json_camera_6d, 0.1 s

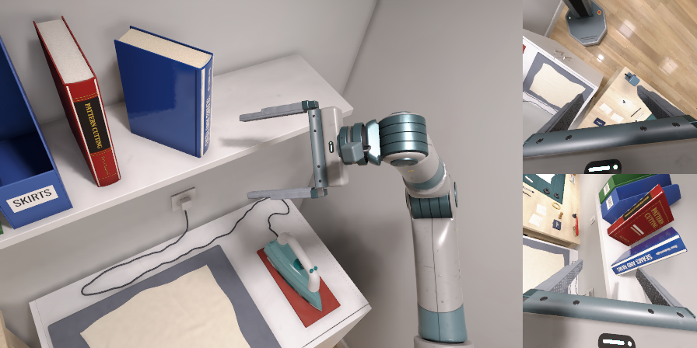R -17 -32 716, -92 8 39, -10 -99 -2, 128. L -214 546 372, -13 61 78, -22 75 -63, 128. Camera 2132, 13 -61 -78
{"right": {"position": [-0.017, -0.032, 0.716], "rotation": [-0.386, 0.061, -0.921, -0.101, -0.995, -0.024], "gripper": 0.128}, "left": {"position": [-0.214, 0.546, 0.372], "rotation": [0.967, 0.253, -0.041, -0.222, 0.748, -0.625], "gripper": 0.128}}

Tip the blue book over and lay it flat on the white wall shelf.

{"right": {"position": [-0.018, -0.066, 0.715], "rotation": [-0.171, -0.354, -0.919, 0.205, -0.925, 0.319], "gripper": 0.128}, "left": {"position": [-0.214, 0.547, 0.371], "rotation": [0.966, 0.254, -0.040, -0.222, 0.749, -0.625], "gripper": 0.128}}
